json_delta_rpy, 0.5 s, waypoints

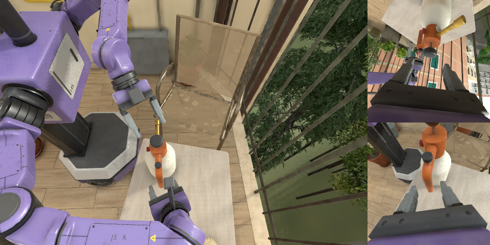R 472 -417 763, -27 65 -71, 92 38 0, 56. L 441 -274 892, 38 -60 -70, 84 54 0, 70. Camera 517 -534 1356, 4 50 -86, 100 -4 3

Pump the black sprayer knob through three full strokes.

{"right": {"position": {"x": 8.7, "y": -20.3, "z": 22.7}, "rotation": {"roll": -0.1, "pitch": 0.0, "yaw": 0.2}}, "left": {"position": {"x": -12.6, "y": 18.8, "z": 41.6}, "rotation": {"roll": 0.5, "pitch": 0.2, "yaw": -0.5}}}
